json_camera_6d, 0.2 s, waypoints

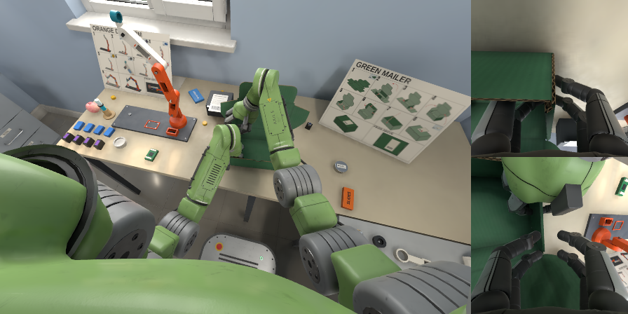R -5 -122 756, -38 38 84, -91 -28 -29, 25, tips 19 -21 147, 18 21 147, -18 21 147, -18 -21 147. L -16 -22 807, 5 15 99, -99 -11 7, 8, tips 18 11 142, 18 -13 143, -18 -12 143, -18 10 142. Base. Camera 726, 0 -49 -87
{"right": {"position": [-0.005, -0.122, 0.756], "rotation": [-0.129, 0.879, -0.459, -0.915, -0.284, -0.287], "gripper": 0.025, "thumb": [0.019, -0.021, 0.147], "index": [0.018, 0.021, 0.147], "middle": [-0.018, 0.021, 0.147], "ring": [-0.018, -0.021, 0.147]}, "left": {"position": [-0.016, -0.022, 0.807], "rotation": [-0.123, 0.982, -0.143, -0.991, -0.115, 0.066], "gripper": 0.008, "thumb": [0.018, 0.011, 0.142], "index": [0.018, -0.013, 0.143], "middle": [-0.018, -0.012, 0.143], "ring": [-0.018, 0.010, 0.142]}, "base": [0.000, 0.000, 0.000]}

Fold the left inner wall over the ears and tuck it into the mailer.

{"right": {"position": [-0.006, -0.122, 0.756], "rotation": [-0.129, 0.879, -0.459, -0.915, -0.284, -0.287], "gripper": 0.025, "thumb": [0.019, -0.021, 0.147], "index": [0.018, 0.020, 0.147], "middle": [-0.018, 0.021, 0.147], "ring": [-0.018, -0.021, 0.147]}, "left": {"position": [-0.016, -0.021, 0.807], "rotation": [-0.122, 0.982, -0.142, -0.991, -0.113, 0.067], "gripper": 0.000, "thumb": [0.018, 0.004, 0.139], "index": [0.018, 0.001, 0.137], "middle": [-0.018, 0.007, 0.133], "ring": [-0.018, -0.006, 0.135]}, "base": [0.000, 0.000, 0.000]}
